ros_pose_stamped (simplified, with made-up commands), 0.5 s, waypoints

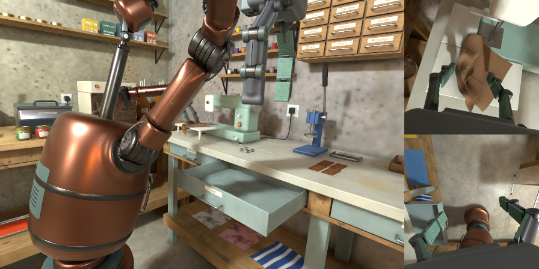R 104 -710 1183, 0 0 -100, -97 -26 0, 138. L 796 280 985, 47 -2 -88, -4 -100 0, 91. Camera -198 -889 1200, 67 72 -20, 74 -68 4
right_pose: {position: {x: 0.1037, y: -0.7104, z: 1.1833}, orientation: {x: 0.794, y: -0.608, z: 0.001, w: 0.001}}
right_gripper: {position: 0.1380}
left_pose: {position: {x: 0.7956, y: 0.2803, z: 0.9846}, orientation: {x: 0.970, y: -0.018, z: 0.242, w: 0.005}}
left_gripper: {position: 0.0910}

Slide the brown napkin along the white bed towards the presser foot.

left_pose: {position: {x: 0.8134, y: 0.2697, z: 0.9694}, orientation: {x: 0.969, y: -0.018, z: 0.248, w: 0.004}}
left_gripper: {position: 0.0909}
